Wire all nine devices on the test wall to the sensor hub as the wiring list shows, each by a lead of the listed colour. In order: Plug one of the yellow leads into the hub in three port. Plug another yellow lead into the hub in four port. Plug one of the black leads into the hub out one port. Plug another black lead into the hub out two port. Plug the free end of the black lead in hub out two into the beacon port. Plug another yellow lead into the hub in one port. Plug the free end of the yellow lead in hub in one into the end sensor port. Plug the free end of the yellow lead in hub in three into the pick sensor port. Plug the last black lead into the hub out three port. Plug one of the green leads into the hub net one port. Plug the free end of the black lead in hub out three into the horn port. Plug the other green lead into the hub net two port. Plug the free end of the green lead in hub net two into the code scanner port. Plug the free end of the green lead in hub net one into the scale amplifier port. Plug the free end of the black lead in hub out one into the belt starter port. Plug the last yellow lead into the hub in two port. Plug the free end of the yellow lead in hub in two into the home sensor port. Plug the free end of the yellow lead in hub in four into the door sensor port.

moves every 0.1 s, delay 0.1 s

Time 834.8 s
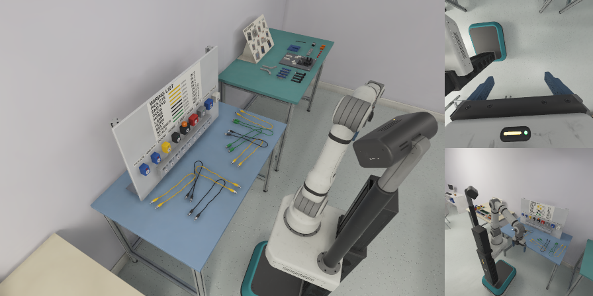C546 R657725484500600500539500592110e602640414

hold
B500500498
B500500492
B500500483
B500500471
B500500459
R501500499 B500501448
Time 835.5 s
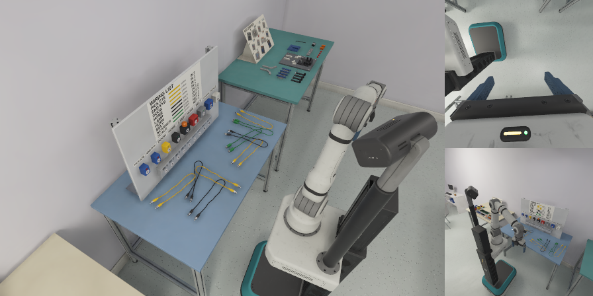C546 R659725483500600500541500591110e603640414

B500501437
B500501426
B501502416
B500503407
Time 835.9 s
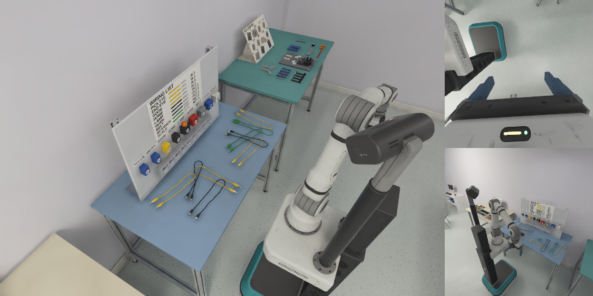C546 R669725477500600500551500586110e605640414

R501500499 B500503399
B500504390
R501500500500501500500 B501505382
B500506378
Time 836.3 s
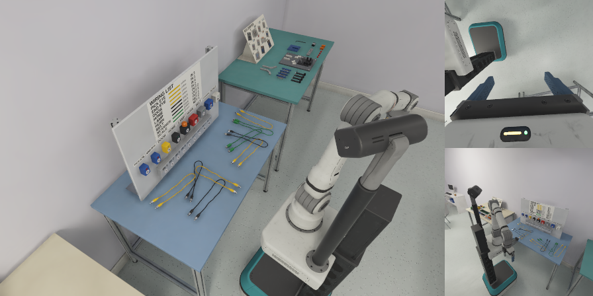C546 R685725464500600500566500575110e610640414

B501508375
B500509370
B500511368
B498514368
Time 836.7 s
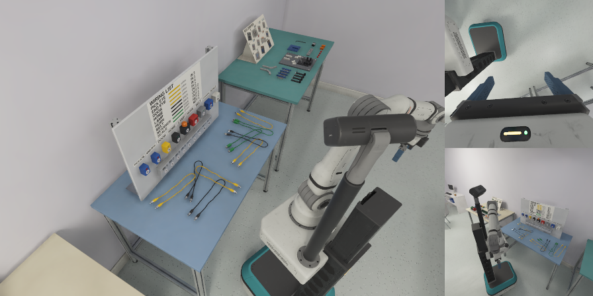C546 R702725442500600500584500555110e618640412

R499499496 B499512370
B498513371
B495518382
B495518396
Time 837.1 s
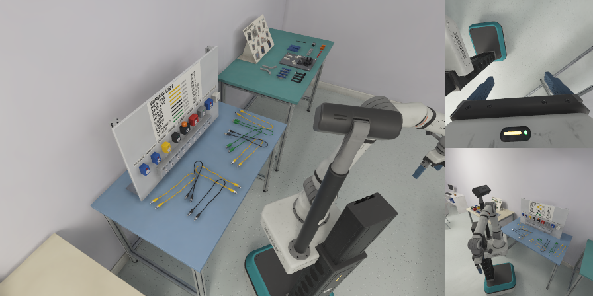C546 R713725418500600499595500532110e623640410

R499499499 B500513407
B500518413
B500521421
B502520419
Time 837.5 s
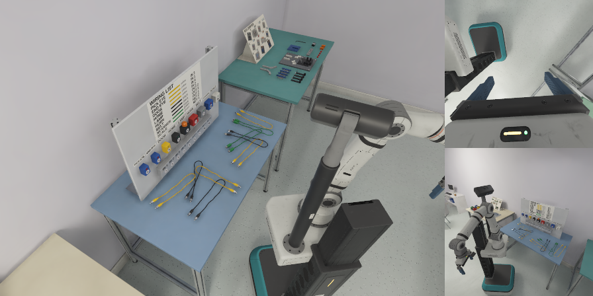C546 R717725392499600500599501511110e627640404

B502521422
R503502503 B499525440
B500524453
R499499501500499500500 B502523459
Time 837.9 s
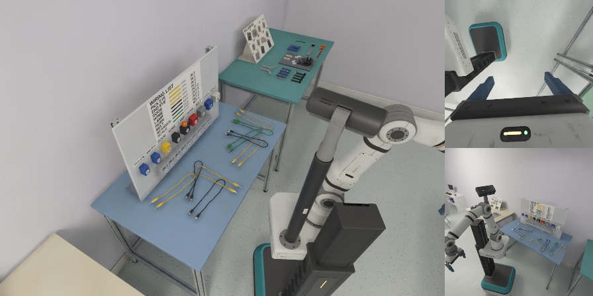C546 R714724369500600500600500492110e630639399

B502526471
B502527481
B504526489
R502501502 B510527494
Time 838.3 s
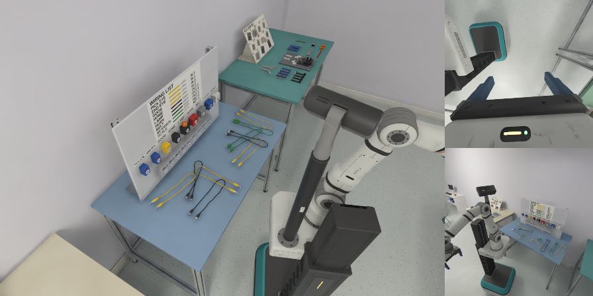C546 R713724362500600500599500487110e631639397

B518527496
B529526491
B538525486
B546523483
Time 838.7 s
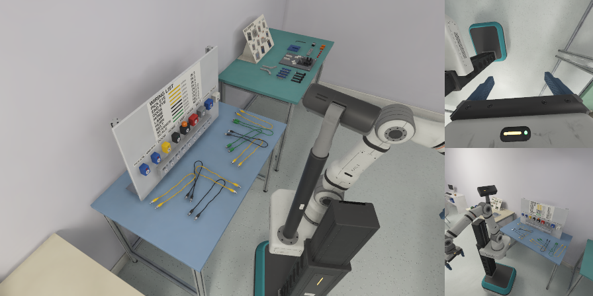C546 R714725370500600500599500489110e631640403

B553522482
B558522482
B562521482
B564520482
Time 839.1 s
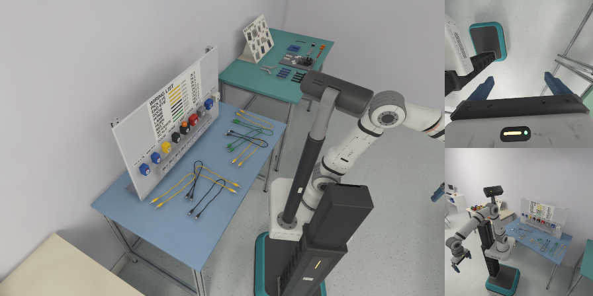C546 R716725390500600500599500489110e633640422

B564519481
B561518481
B558518482
B553517482
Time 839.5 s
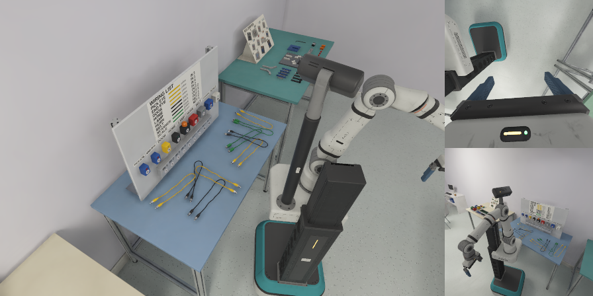C546 R719725413500600500599500490110e635640445

B546517482
B537516481
B528516481
B518516481
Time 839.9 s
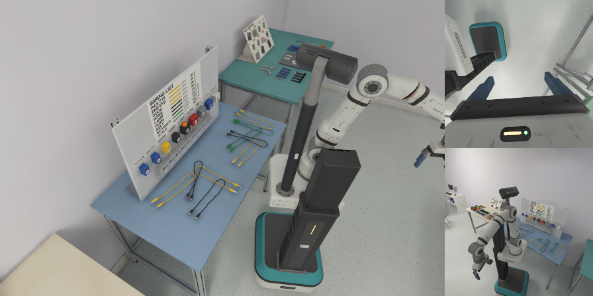C546 R720725431500600500599500490110e637640464

B510516483
R501500499 B505516490
R501500499 B504516503
B504516518
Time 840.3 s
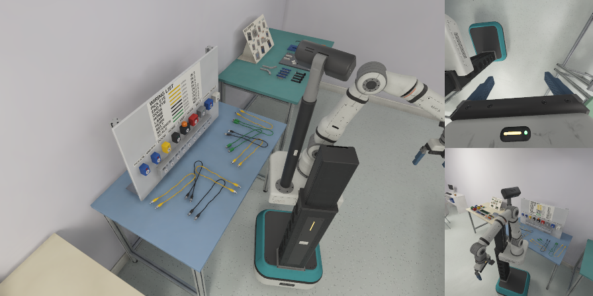C546 R720725432500600500599500488110e637640465

B504516535
R499500501 B503516551
B503516565
R500500501 B503515577
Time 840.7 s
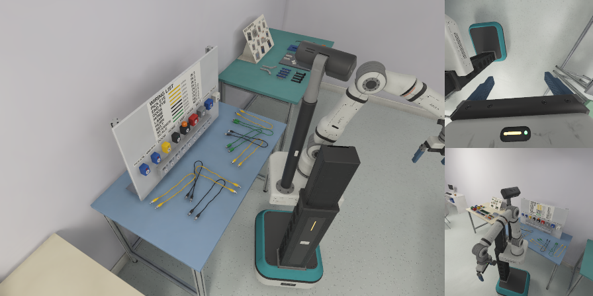C546 R721725437500600500600500493110e636640466

R500499502 B503514586
B503513595
B502512603
B503511609
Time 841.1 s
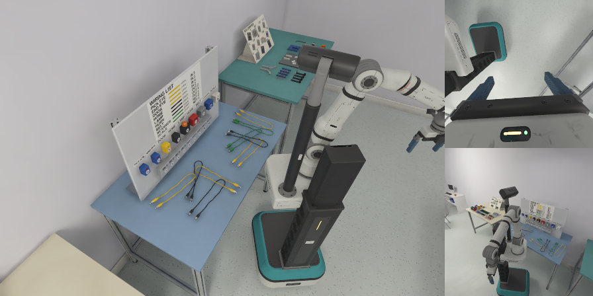C546 R722725456500600500600500509110e634640470

R499500501 B501509614
R501501500500499500500 B501508620
B501507624
B501506629
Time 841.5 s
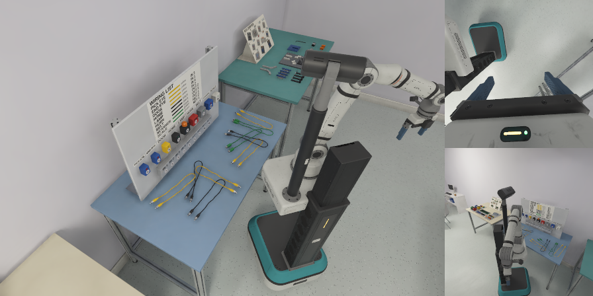C546 R719725479500600500595500530110e630640475

R498499502 B499503627
B496500625
B499503624
B501503618
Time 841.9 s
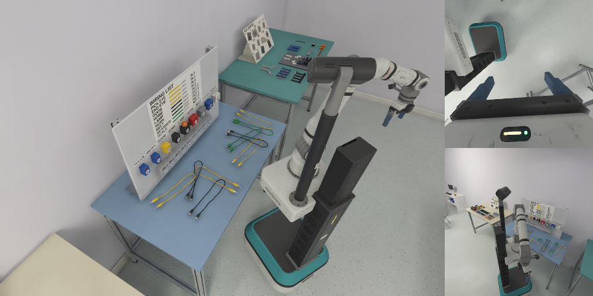C546 R709725509499600500582501557110e621640479

R494497501 B498496599
B498496596
R504502499 B500500591
B498496582
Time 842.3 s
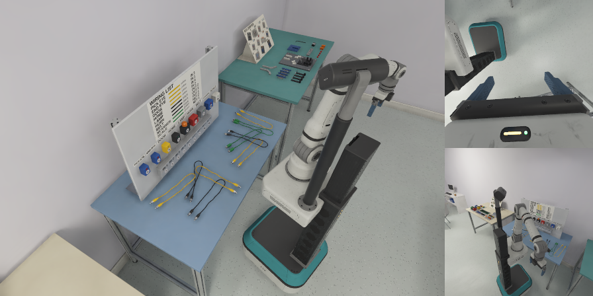C546 R696726527499600499569501573110e618640480

B497492572
B499495566
B500496559
R495497499 B499492545
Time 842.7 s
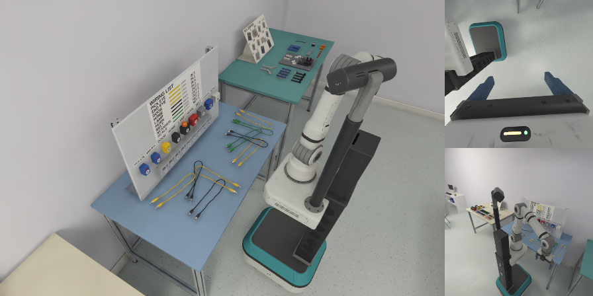C546 R680725540500600500554500584110e613640479

B499492535
R504501500500501500500 B500493524
hold
R500500499
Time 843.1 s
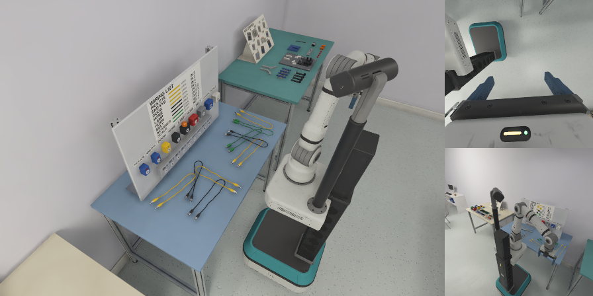C546 R674724543501600500549500587110e612639479

R503502500500500501500
R500500499
hold
hold
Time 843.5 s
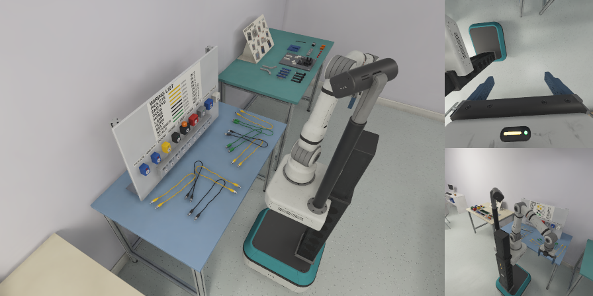C546 R674725543500600500549500587110e612640479

hold
hold
hold
hold
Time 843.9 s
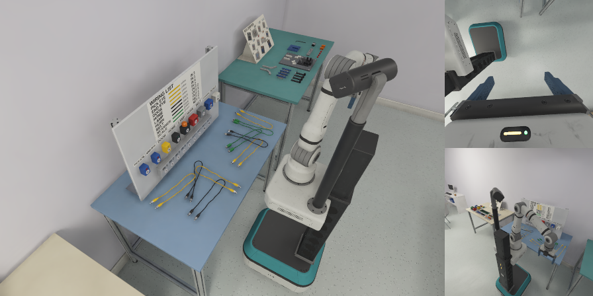C546 R674725544500600500549500587110e612640479

B500500500
R500502500
R500507500e500507500
R500513500e500514500
R500519500e500521500
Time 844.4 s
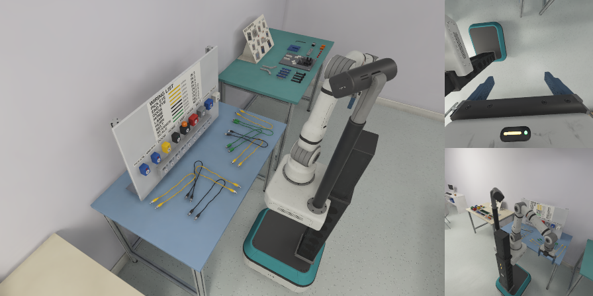C546 R674726544500600500549500587110e612640479

R500523500e500522500
R500528500e501523501
R500527500e501523501
R500524500e500523500
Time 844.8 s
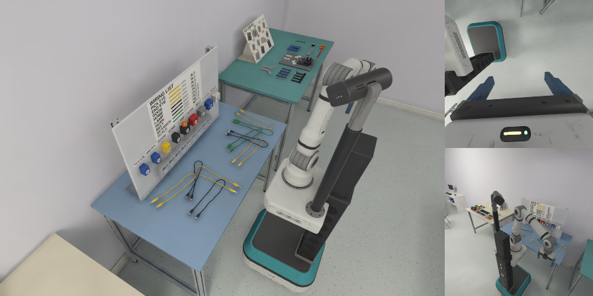C546 R674735544500600500549500587110e612649479

R499522500e500523500
R499522500e500522500
R500521500e500522500
R500522500e500522500
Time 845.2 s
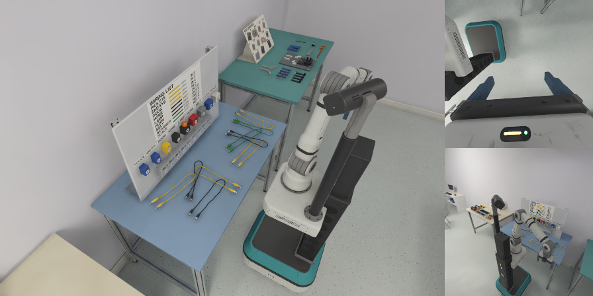C546 R674745544500600500549500587110e612658479

R500523500e500522500
R500522500e500522500
R500522500e500522500
R500520500e500522500
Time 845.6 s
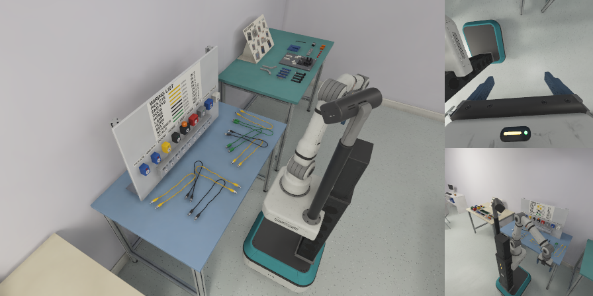C546 R674755544500600500549500587110e613669480

R500521500e500522500
R500521500e500522500
R500523500e500522500
R500522500e500522500
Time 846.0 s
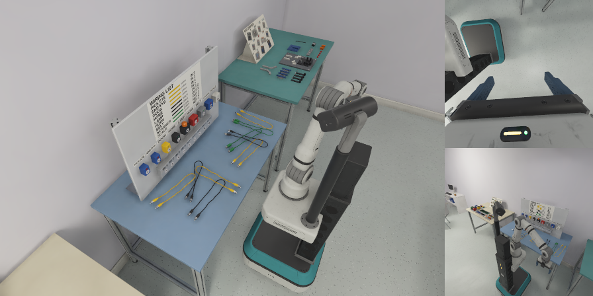C546 R674762544500600500549500587110e613675479

R500521500e500522500
R500520500e500522500
R500520500e499522500
R500518500e499522499
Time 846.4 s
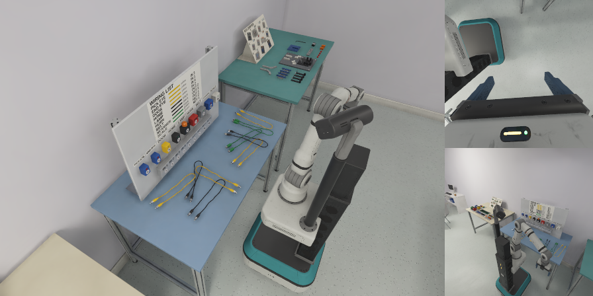C546 R674771544500600500549500587110e612684479

R500513500e499518499
Re499510499
hold
hold
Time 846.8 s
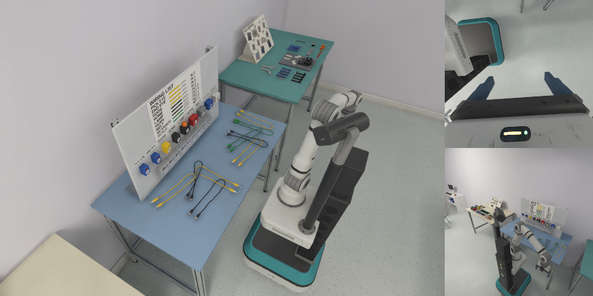C546 R674776544500600500549500587110e612691479

hold
hold
hold
R488501505500497500460
R475502511500494501460
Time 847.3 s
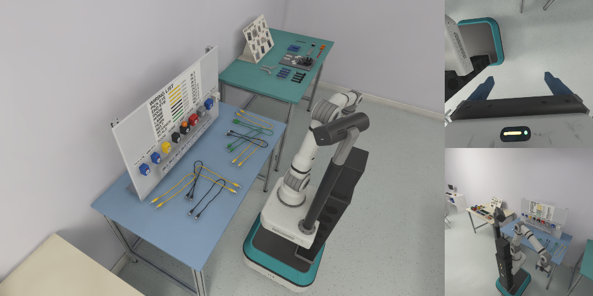C546 R674776544500600500549500587110e612691479

R459503517501489501460
R450503521501486502460
R442503524501482502460
R440503525500479502460
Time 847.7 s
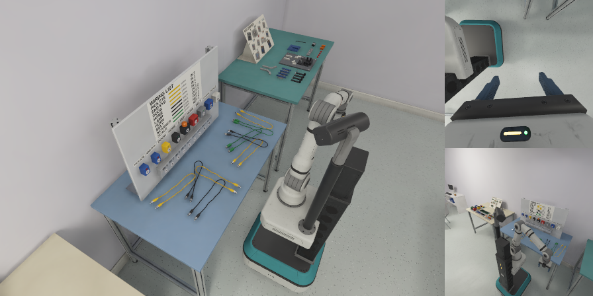C546 R660777550499600501537500593082e608690478

R439503526501476503460
R438503525501475504464
R438503525501474504500
R438503524500472504500
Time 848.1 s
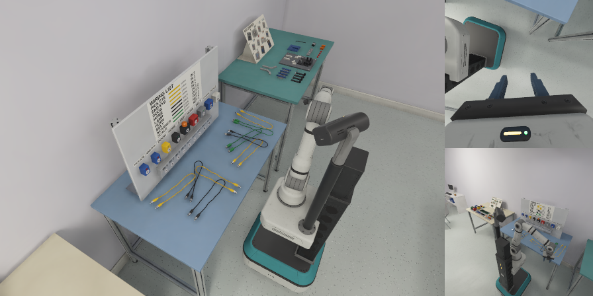C546 R636778560495600500506500600046e604690478

R437503520500471504500
R435504513499470504500
R434504502499469504500
R435503493499468504500
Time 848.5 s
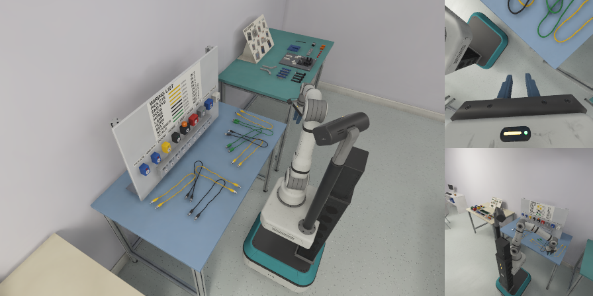C546 R611780567492600497468500595028e601691482

R436503485498467504500
R437503480497466504500
R438504478497466503500
R439503476497466503500
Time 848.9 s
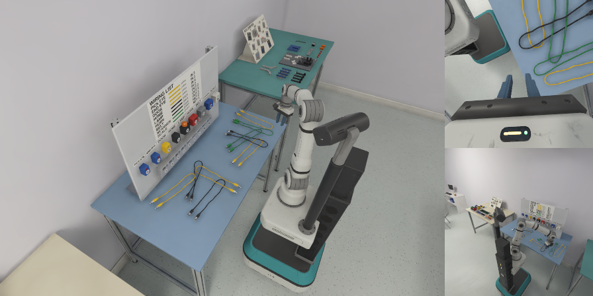C546 R585781562491599490430501571028e597690481

R439503476497466503500
R439503475496466503500
R442504471496466502500
R447504464496466501500
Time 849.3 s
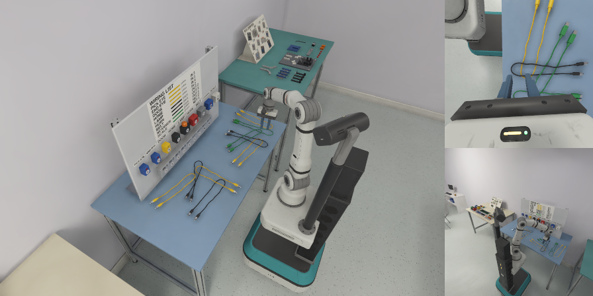C546 R561782553495598482405501532028e592691481

R455504455496467501500
R462504448496468501500
R470504443496469500500
R476505440496469500500
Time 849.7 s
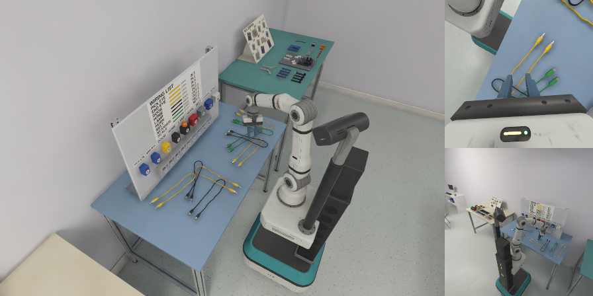C546 R542784536504597476401501486028e588691479

R479505438496470499500
R480504438496472499500
R479504438497474499500
R479504439497475499500
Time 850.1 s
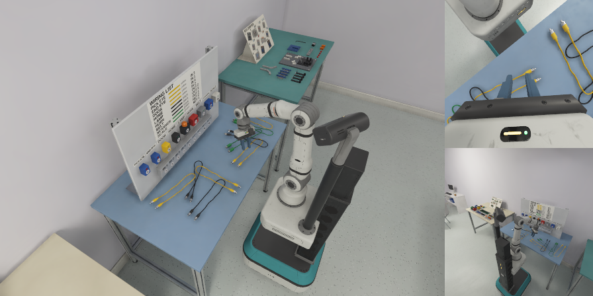C546 R533786512516596476415501448028e589690472

R479505439497476499500
R480507440497478498500
R481515444497481499500
R483522451498484499500
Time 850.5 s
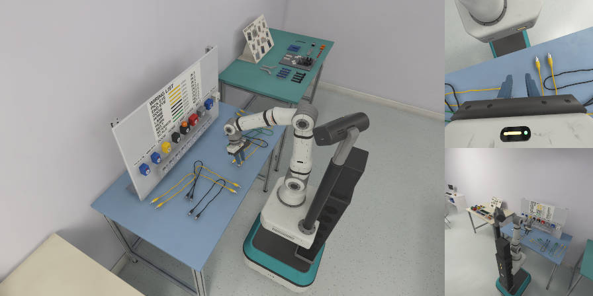C546 R525788487525595480437501423028e587690468

R488527467498489499500
R493526483499494500500
R498518495
R499508499
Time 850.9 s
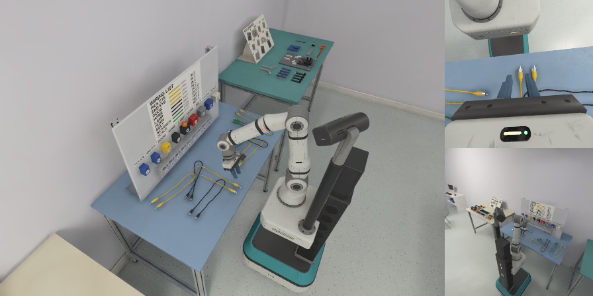C546 R520798473530594484451501413028e579691468

hold
hold
hold
hold
R500511500500501499500
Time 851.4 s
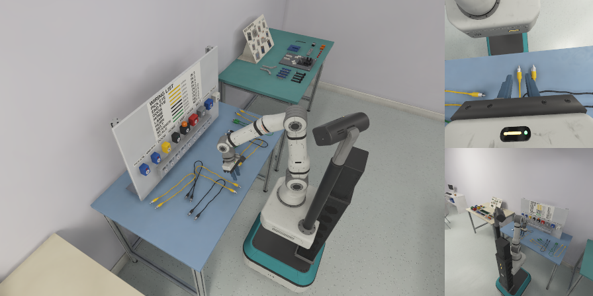C546 R519800473529594483451500413028e577691468

R500522501500502499500
R500528501500503500500
R500526501500503500500
R500523500
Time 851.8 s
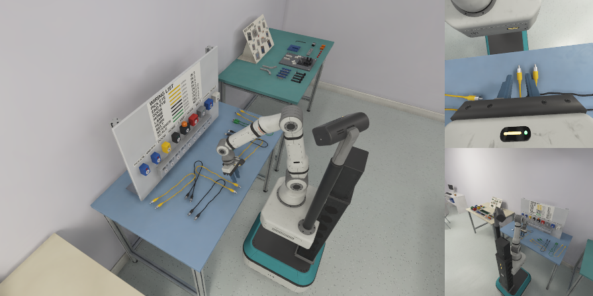C546 R519807473530594483449500414028e573692469

R499520500500502500500
R500515500
R500511501
R500507501
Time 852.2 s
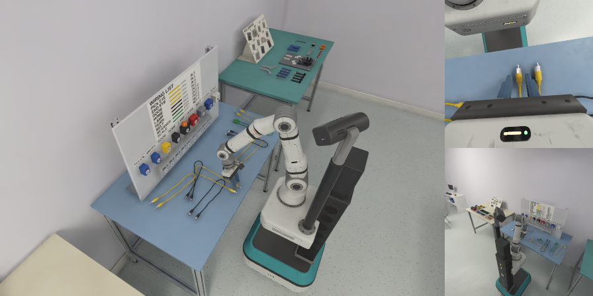C546 R519815473529594482446500416028e566694470

hold
hold
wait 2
R500502499
R500504499
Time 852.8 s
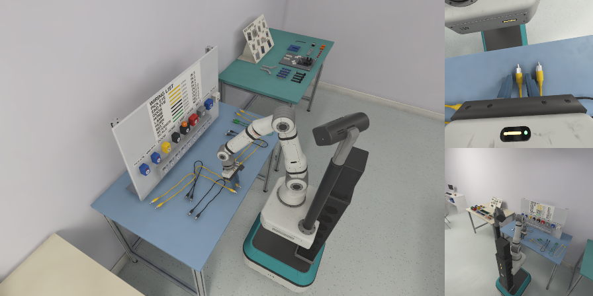C546 R519817473529594482446500416028e566695471

R499505499
R499505500
R500505500
R500505500
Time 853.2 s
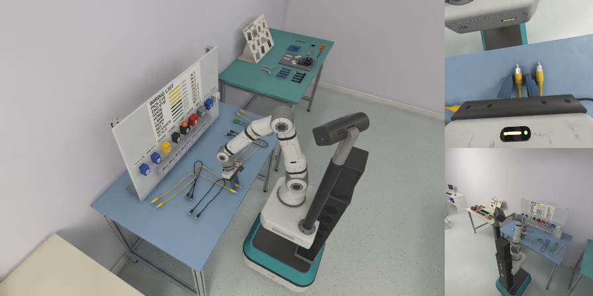C546 R519819473529594482446500416028e564695471

R500500500
hold
hold
hold
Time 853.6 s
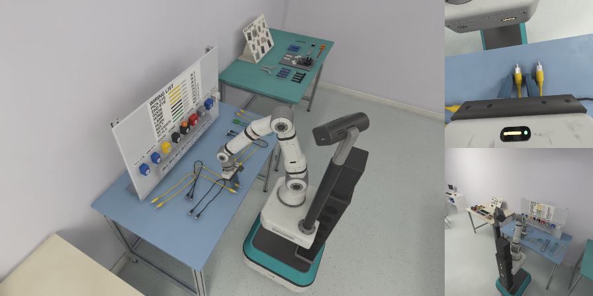C546 R519819473529594482446500416028e564695471

hold
hold
R501499500
hold
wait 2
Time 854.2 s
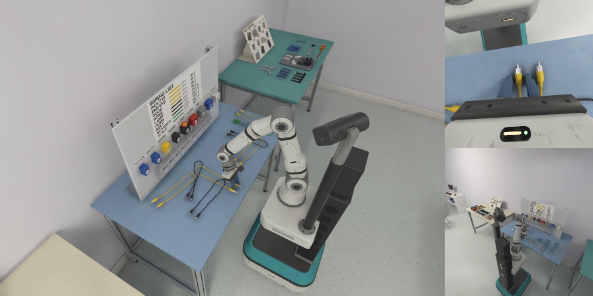C546 R519818473529594482446500416028e565695471

R500499500500500500473
hold
hold
hold
hold
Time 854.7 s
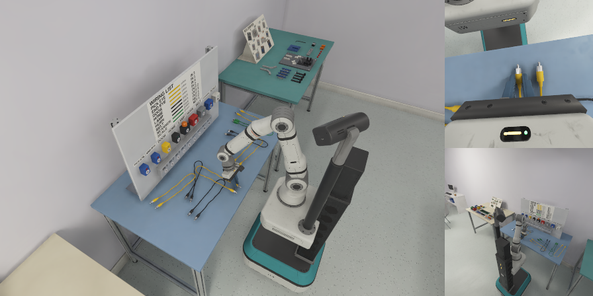C546 R519818473529594482446500416014e565695471

hold
R499498500
R499490501
R497479501499503500500
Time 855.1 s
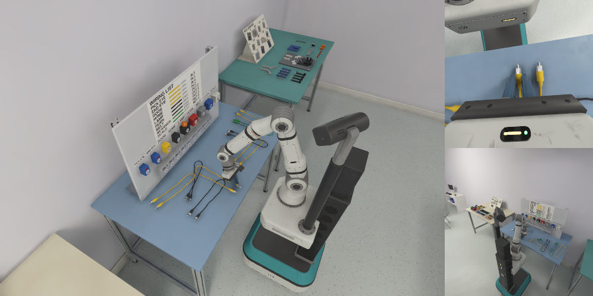C546 R519818473529594482446500416013e565695471

R490471503499513500500
R482469504500524500500
R475474506500532500500
R472480507500535500500
